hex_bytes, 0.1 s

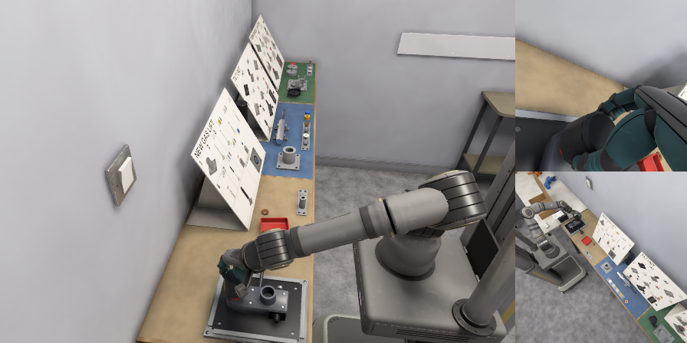R -47 707 516, 0 100 1, -69 -1 72, 47, tips 13 7 105, 21 66 106, 5 67 105. Base. Camera 807, 1 61 80, 100 -1 0

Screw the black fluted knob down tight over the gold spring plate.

8028087FF8027FDABA9A180080080080781680480180C802800800800
